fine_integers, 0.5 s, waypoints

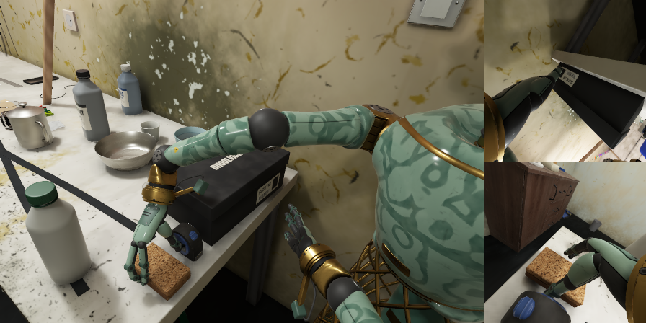R 500 -177 778, -19 25 -95, 80 60 0, 76, tips 13 -5 105, 17 83 106, 4 84 105. L 279 -173 830, 62 -78 7, 75 62 23, 24, tips 47 -87 62, 22 -119 83, 4 -128 85. Camera 496 181 1235, -32 -78 -54, -94 34 7
50029,-17711,77776,-12809,-25473,-2037,7637,1288,-541,10477,1744,8296,10617,383,8416,10502,27899,-17265,82994,8201,12855,-5354,2377,4696,-8745,6212,2234,-11916,8332,369,-12847,8532

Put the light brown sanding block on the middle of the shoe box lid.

49960,-17747,76313,-12824,-25479,-2033,7645,1289,-503,10425,1790,8366,10577,382,8451,10547,27887,-17290,82999,8201,12834,-5377,2400,4707,-8757,6224,2253,-12113,8016,369,-12869,8498
